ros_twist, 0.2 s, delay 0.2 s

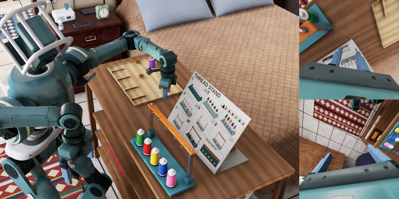R 415 -290 368, 0 0 -100, 0 100 0, 110. L 420 392 212, -7 13 -99, -13 98 14, 40. Base. Camera 953 -899 1220, -35 72 -60, 90 43 0

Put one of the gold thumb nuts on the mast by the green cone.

right_twist: {linear: {x: 0.000, y: 0.000, z: 0.000}, angular: {x: 0.00, y: 0.00, z: 0.00}}
right_gripper: {position: 0.110}
left_twist: {linear: {x: -0.126, y: 0.201, z: -0.055}, angular: {x: 0.19, y: -0.05, z: 0.76}}
left_gripper: {position: 0.040}
cmd_vel: {linear: {x: 0.000, y: 0.000}, angular: {z: 0.00}}
